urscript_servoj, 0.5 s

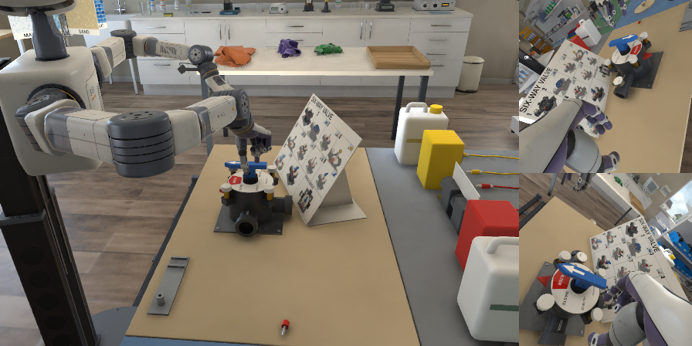R joints 103 53 -105 115 86 -47 8, 519 -137 1039, 6 -5 -100, 57 82 -1, 35, tips 15 11 125, 15 79 126, 6 43 75, -10 40 66, -21 39 59. L joints 99 77 -102 113 106 -52 -26, 482 291 1024, 0 0 -100, -57 82 0, 35, tips 15 -22 124, 23 -71 125, 7 -72 125, -10 -40 66, -21 -40 59. Torso joints 731. Base. Camera 358 -1137 1552, 16 87 -47, 98 -19 -2
servoj([1.8013, 0.9293, -1.8389, 2.0018, 1.5050, -0.8160, 0.1316]) # right
rq_move(162) # right
set_thumb([0.015, 0.011, 0.125]) # right
set_index([0.015, 0.079, 0.126]) # right
set_middle([0.006, 0.043, 0.075]) # right
set_ring([-0.010, 0.040, 0.066]) # right
set_little([-0.021, 0.039, 0.059]) # right
servoj([1.7279, 1.3518, -1.7877, 1.9698, 1.8430, -0.9008, -0.4487]) # left
rq_move(163) # left
set_thumb([0.015, -0.022, 0.124]) # left
set_index([0.023, -0.071, 0.125]) # left
set_middle([0.007, -0.072, 0.125]) # left
set_ring([-0.010, -0.040, 0.066]) # left
set_little([-0.021, -0.040, 0.059]) # left
set_torso([0.731])
set_base([0.000, 0.000, 0.0000])

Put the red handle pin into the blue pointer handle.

servoj([1.8692, 1.2249, -1.9071, 2.1353, 1.0834, -1.0393, 0.6355]) # right
rq_move(202) # right
set_thumb([0.015, 0.022, 0.124]) # right
set_index([0.015, 0.063, 0.125]) # right
set_middle([0.006, 0.043, 0.073]) # right
servoj([1.7283, 1.3514, -1.7877, 1.9685, 1.8433, -0.9021, -0.4494]) # left
set_index([0.024, -0.072, 0.126]) # left
